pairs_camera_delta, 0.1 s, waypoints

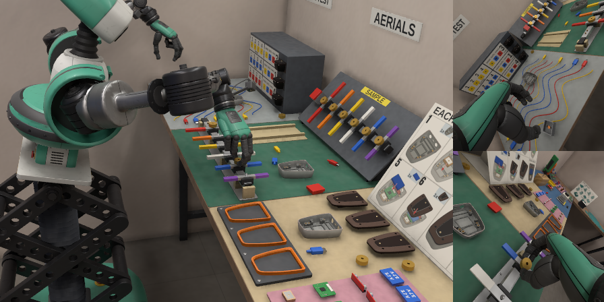R 33 21 1367, -3 91 42, 52 37 -77, 18, tips 15 30 124, 24 63 125, 6 64 125, -10 43 56, -22 42 51. L -230 -362 1930, -4 90 43, -99 -10 13, 50, tips 15 -14 125, 24 -79 125, 7 -80 125, -10 -40 66, -21 -39 59. Base. Camera 670, 4 -91 -42

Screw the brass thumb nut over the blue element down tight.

R: position x=+0 y=+0 z=+0 rotation rx=+1.1 ry=-21.6 rz=-9.7 grip=+5 thumb thumb_x=+0 thumb_y=-2 thumb_z=+0 index index_x=+0 index_y=+4 index_z=+0 middle middle_x=-1 middle_y=+3 middle_z=+0 ring ring_x=+0 ring_y=+0 ring_z=+0 little little_x=+1 little_y=-1 little_z=+1 | L: position x=+0 y=+0 z=+0 rotation rx=-0.4 ry=+0.5 rz=+0.3 grip=-1 thumb thumb_x=+0 thumb_y=+1 thumb_z=+0 middle middle_x=+0 middle_y=+0 middle_z=+0 ring ring_x=+0 ring_y=+0 ring_z=+0 little little_x=+0 little_y=+0 little_z=+0 | base forward=+0 left=+0 turn_left=+0.0
